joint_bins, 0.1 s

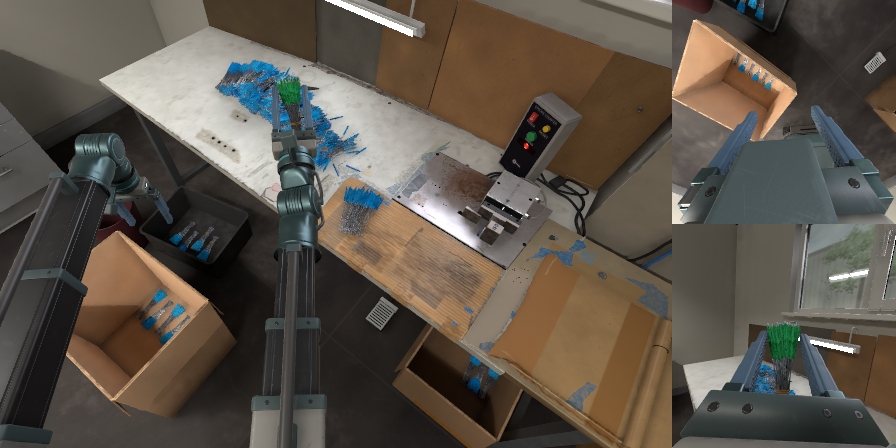R joints 4 77 99 -17 18 -162, 853 -207 1130, 96 2 29, 2 -100 0, 46. L joints 0 181 160 0 -90 0, 793 170 823, 0 0 -100, 0 -100 0, 80. Torso joints 573. Camera 236 -226 1571, 56 -8 -83, -10 -99 2

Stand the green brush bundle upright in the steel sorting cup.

128 128 128 128 128 128 116 128 128 128 128 128 128 255 120
